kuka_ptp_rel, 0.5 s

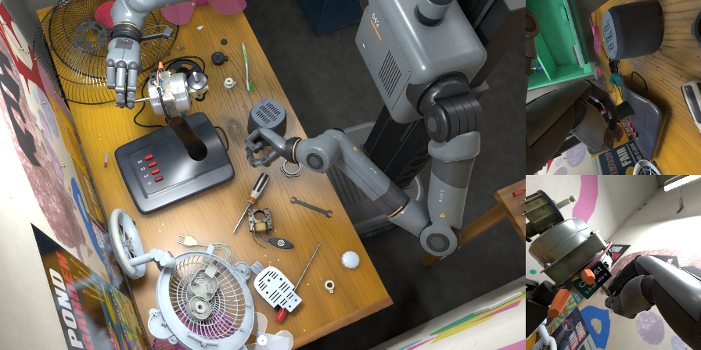R joints 61 38 -22 70 123 -51 -61, 730 -35 397, 34 75 -57, 11 57 81, 1, tips 17 39 123, 24 56 124, 6 56 124, -14 43 56. L joints 4 45 -42 138 11 -45 -45, 492 60 142, 85 1 -52, 2 100 6, 0, tips 17 -39 107, 24 -50 108, 6 -45 65, -13 -42 58. Torso joints 595. Base. Camera 675 587 1384, -16 -35 -93, -94 33 4

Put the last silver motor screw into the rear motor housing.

R: GRIP(0.0)
L: PTP_REL {A1 -4.02, A2 8.17, A3 3.50, A4 -6.40, A5 -9.10, A6 34.70, A7 -16.49}
L: GRIP(0.5)
